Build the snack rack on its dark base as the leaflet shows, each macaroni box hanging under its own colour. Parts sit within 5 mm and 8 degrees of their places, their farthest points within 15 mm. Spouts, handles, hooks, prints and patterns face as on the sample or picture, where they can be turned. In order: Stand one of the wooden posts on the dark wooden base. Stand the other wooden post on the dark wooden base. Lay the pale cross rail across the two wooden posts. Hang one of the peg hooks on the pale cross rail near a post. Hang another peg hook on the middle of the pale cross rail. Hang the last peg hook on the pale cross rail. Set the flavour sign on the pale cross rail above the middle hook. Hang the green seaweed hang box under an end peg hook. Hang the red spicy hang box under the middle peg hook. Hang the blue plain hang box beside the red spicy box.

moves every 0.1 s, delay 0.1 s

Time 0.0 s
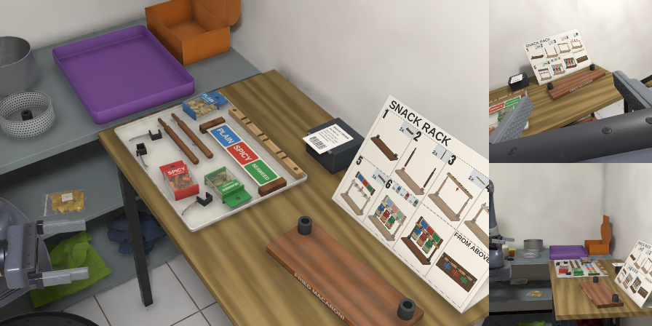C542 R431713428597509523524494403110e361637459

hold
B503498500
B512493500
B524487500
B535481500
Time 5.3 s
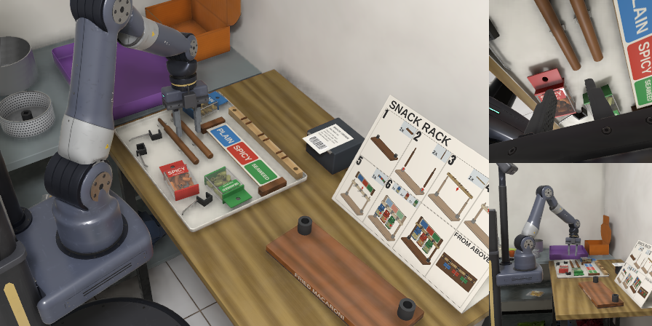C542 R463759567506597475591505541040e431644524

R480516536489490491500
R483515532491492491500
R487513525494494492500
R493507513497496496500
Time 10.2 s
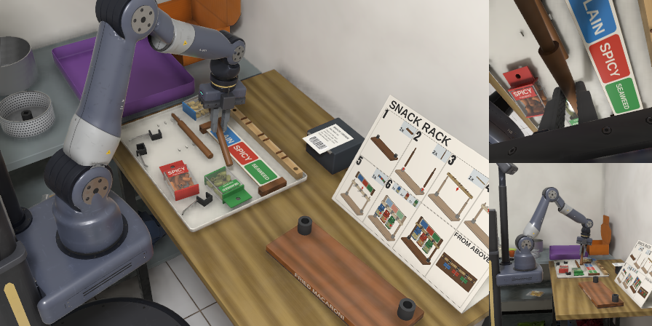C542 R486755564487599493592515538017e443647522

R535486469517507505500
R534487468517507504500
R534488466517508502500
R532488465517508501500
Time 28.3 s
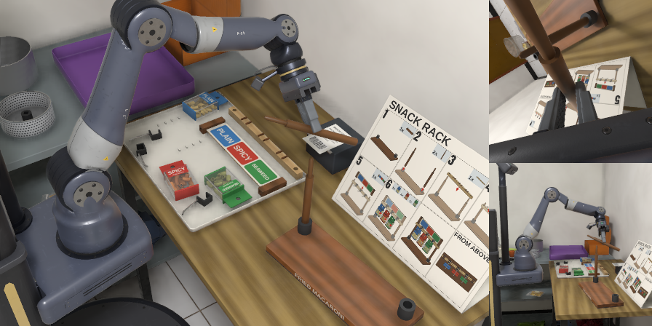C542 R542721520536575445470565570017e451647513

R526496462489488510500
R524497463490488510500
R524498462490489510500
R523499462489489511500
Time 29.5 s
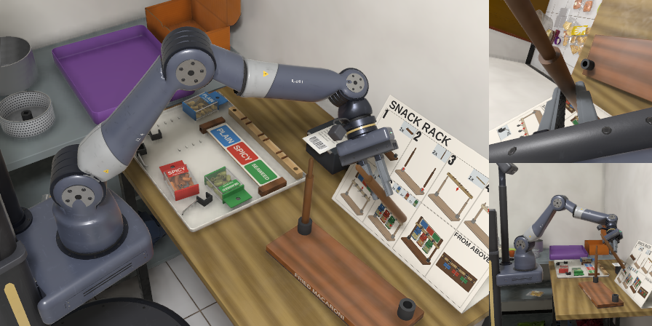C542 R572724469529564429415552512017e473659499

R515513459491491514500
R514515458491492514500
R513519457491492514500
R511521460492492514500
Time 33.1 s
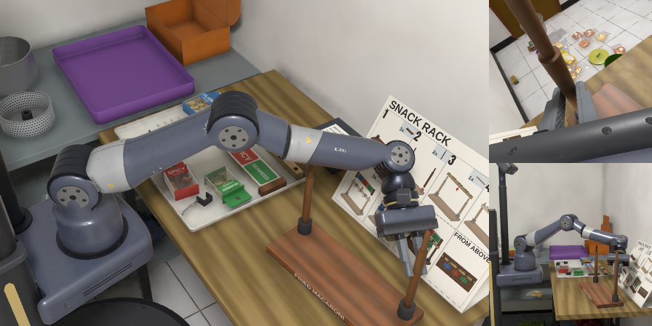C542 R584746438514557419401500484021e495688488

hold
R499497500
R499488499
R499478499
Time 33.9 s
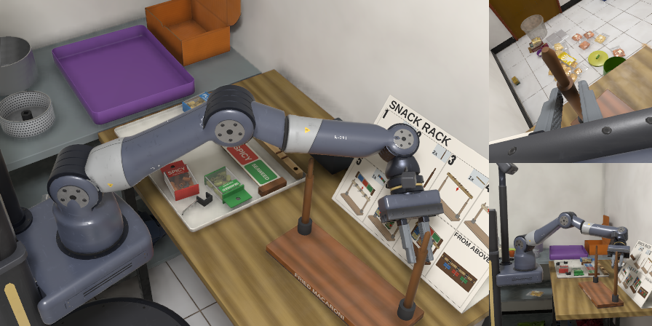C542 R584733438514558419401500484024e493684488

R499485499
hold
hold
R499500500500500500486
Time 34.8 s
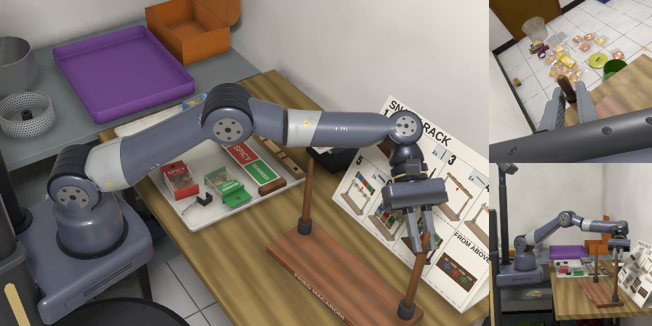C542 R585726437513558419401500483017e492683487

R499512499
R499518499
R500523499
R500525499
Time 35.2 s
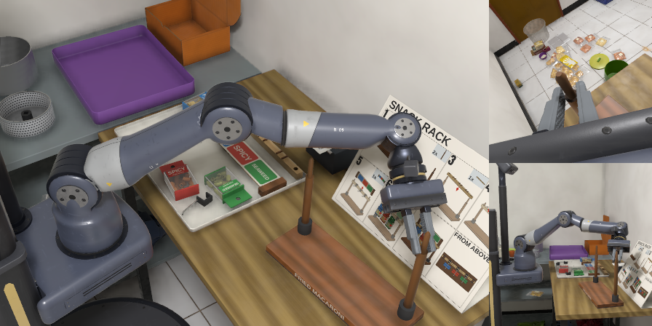C542 R585728437514556419401501483018e492683487

R500524499
R499521499
hold
hold
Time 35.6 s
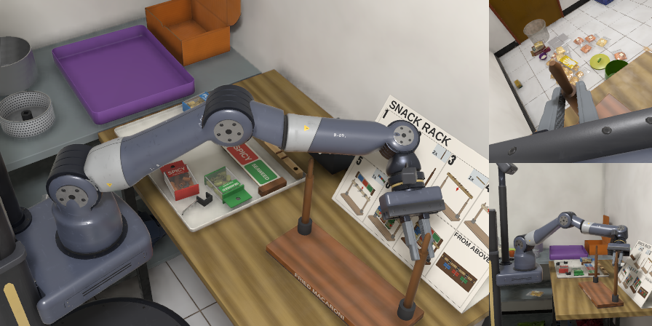C542 R585731437514556418401501484018e493684488

hold
R499506500
R498499500502500501510
R498497500502500501507
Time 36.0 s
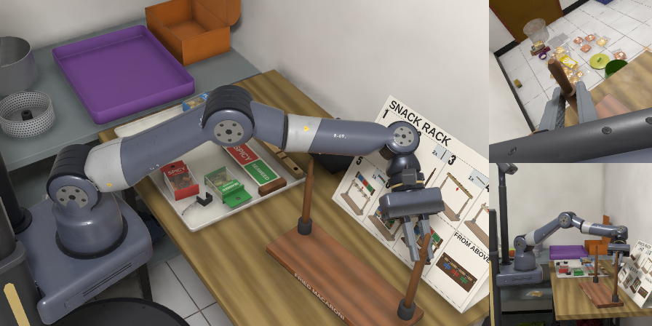C542 R585732437514556418401501484017e493684487

hold
hold
R499497500
R499487500499500499500
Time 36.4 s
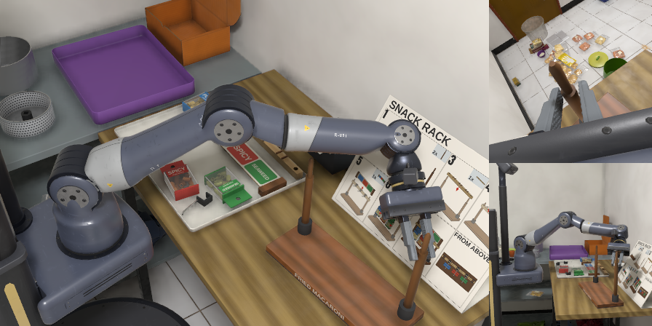C542 R584731437514557419401500484024e493683487

R499478501498500498500
R499482501
hold
hold
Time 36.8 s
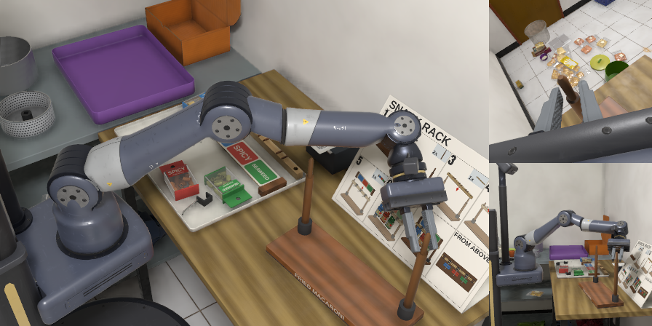C542 R584725437514556418401501484024e492682488

R499500500500500500486
R499499500
hold
hold
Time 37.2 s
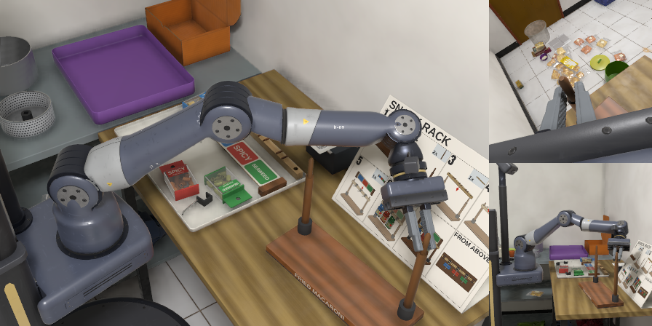C542 R585725437514556418401501484011e492682488

R499501500500500500497
R499507499
R499515499500500500495
R499522499
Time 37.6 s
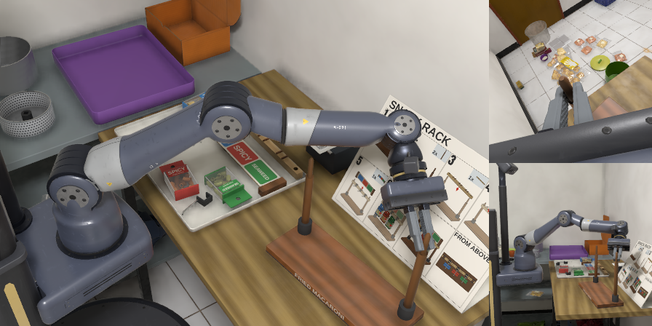C542 R584725437515555418401502484010e492682488

R500530499
R501536499
R501536499
R501529499
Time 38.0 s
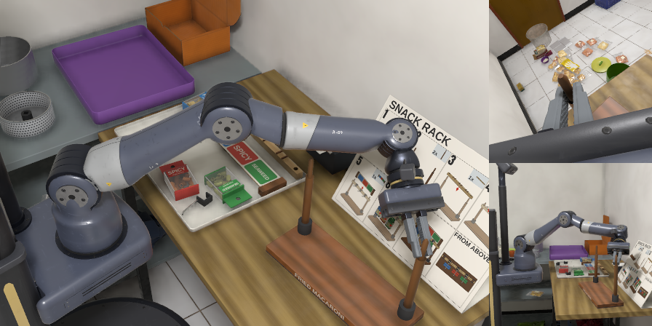C542 R584730437515553417401502484010e493683488

hold
hold
R500509500
R500502501504500501517
R500500501
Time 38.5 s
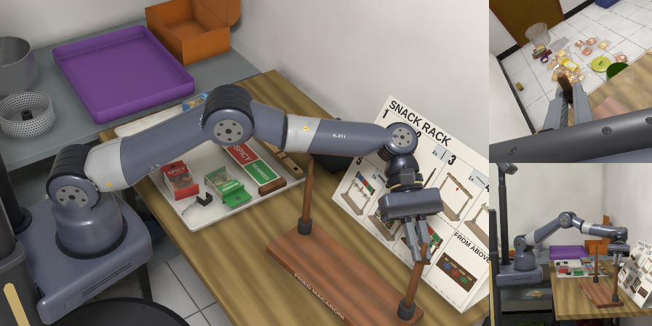C542 R585732437515553417401502484009e493684488

hold
hold
R498498502
R496493512
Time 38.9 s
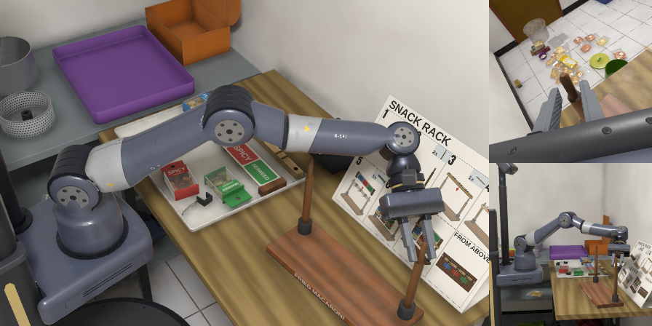C542 R585732437514556418401501484026e493684488

R495488523
R492489532
R489494537502499501500
R485502544504498503500
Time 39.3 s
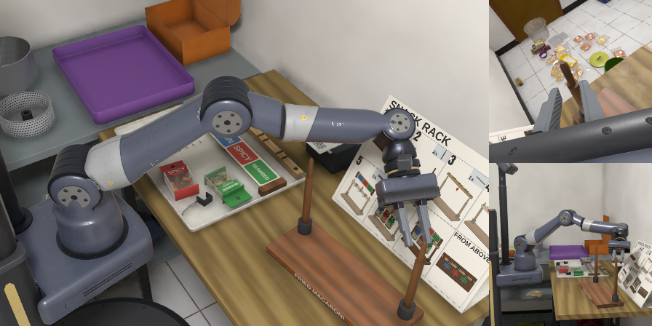C542 R583729446514556419401502484026e491680492

R481511548505497504516
R479516549505496504500
R478516549505496503500
R477517548504496503500
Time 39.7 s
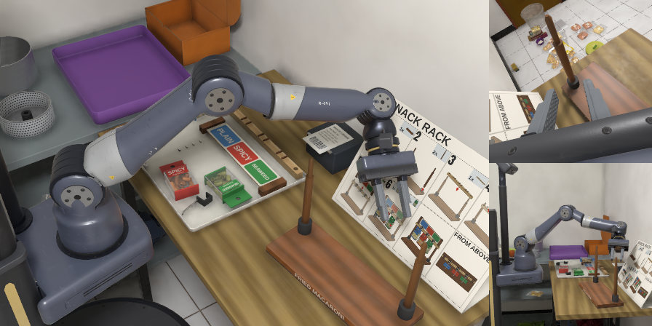C542 R576733466515562423402498479041e486673500

R476516548504496503500
R475516548504496502500
R475516548504496502500
R475515548504496502500
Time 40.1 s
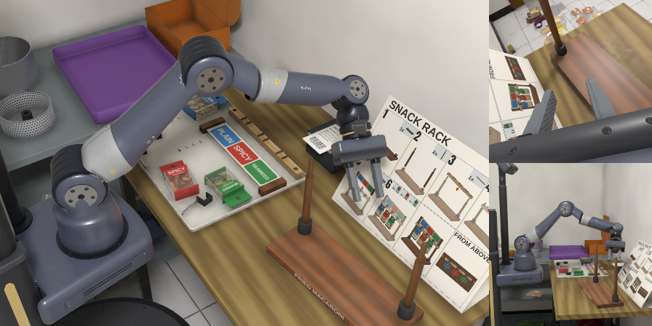C542 R566740487518567428404496473042e480668509

R476515547503495501500
R476514546503495500500
R475515547504495501500
R475515546503494501500
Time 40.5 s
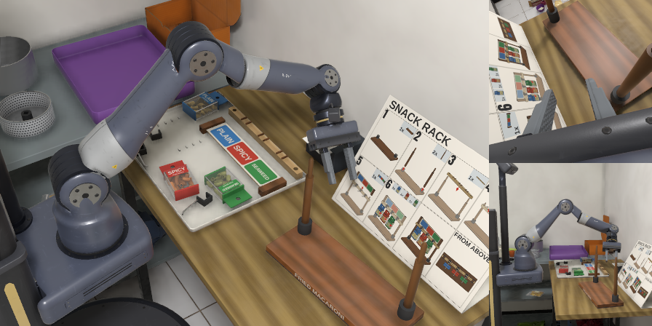C542 R556747508522570432406496465042e474666518

R475515548503493500500
R476515547504494500500
R476516546504494500500
R476517547503493500500
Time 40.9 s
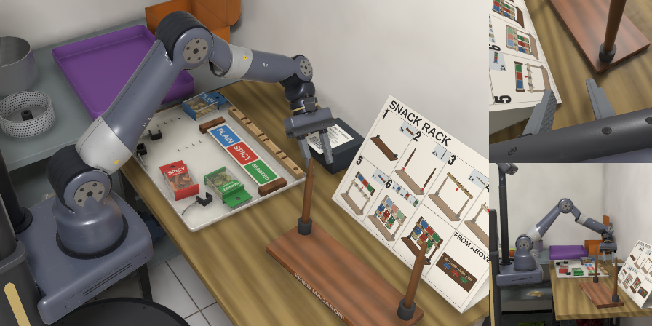C542 R545753529528573438410497457042e468665526

R476517545503493500500
R479516538503495499500
R484514529503496499500
R491508516
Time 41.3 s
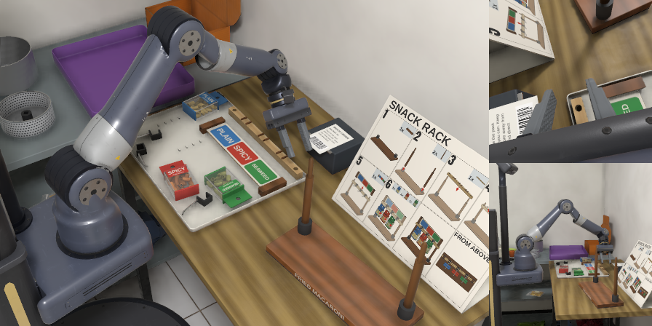C542 R535761549534575444414500448042e463667536

hold
hold
hold
hold
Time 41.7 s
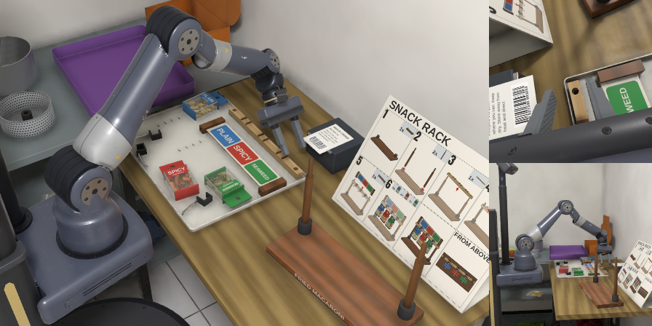C542 R533763553535576446415501447042e463668538

hold
R500500498
hold
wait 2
R500511499500499501500
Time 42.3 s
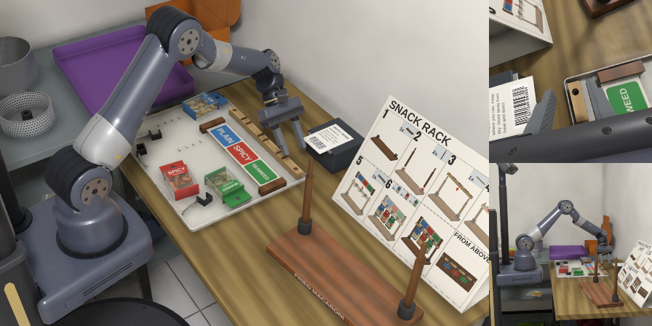C542 R533763553535576446415501447042e463668538

R500522499
R500526499
R500523499
R500518499
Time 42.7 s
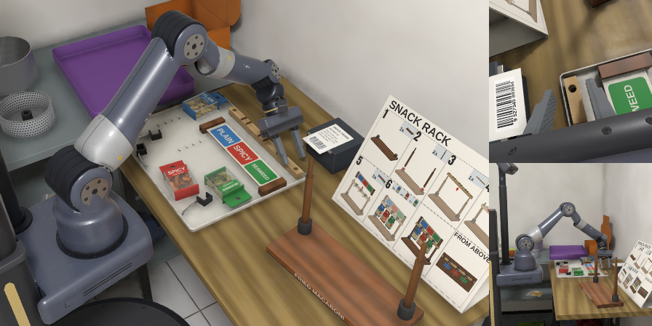C542 R533772553535576446416500446042e465672540

R500513499
R499506499
R499502499
hold
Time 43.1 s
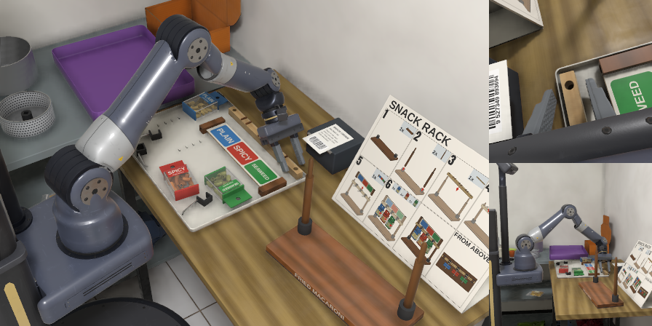C542 R533777553535576446416500446042e467675541

R500499499500500500460
R500499499500500500460
R500499499500500500460
hold
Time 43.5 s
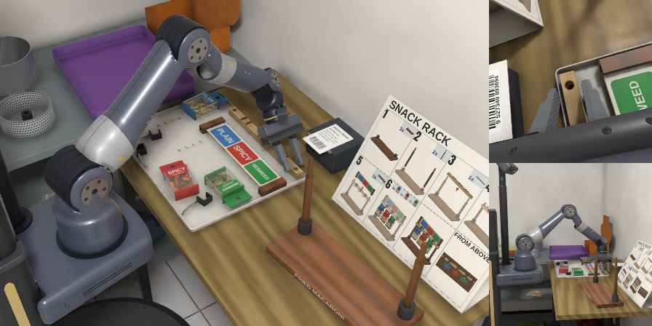C542 R533777553535576446416500446027e467675541

hold
hold
R499498499
R499490499
R499480500
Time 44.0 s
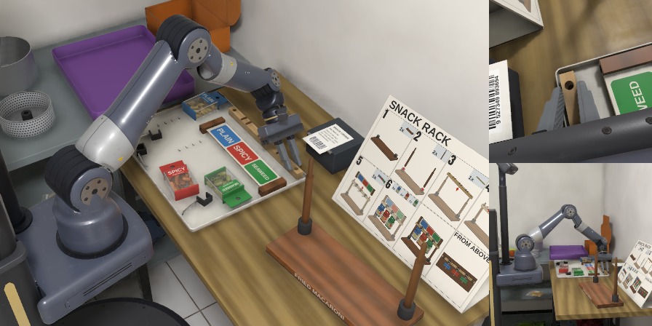C542 R533777552535576446416500446019e467675541

R499471500501500500500
R500469499
R500479499
hold
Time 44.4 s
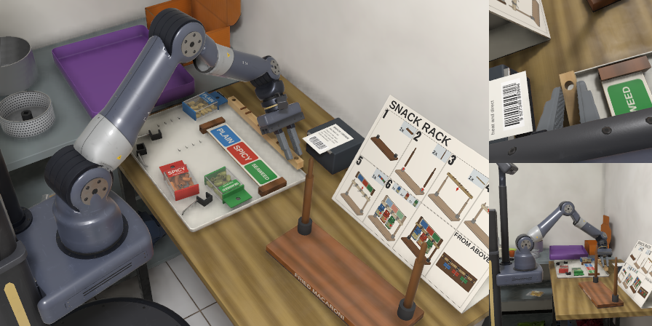C542 R533767553535577446416500446019e464669538

hold
R499499499
R500497498
R503488492501500501500
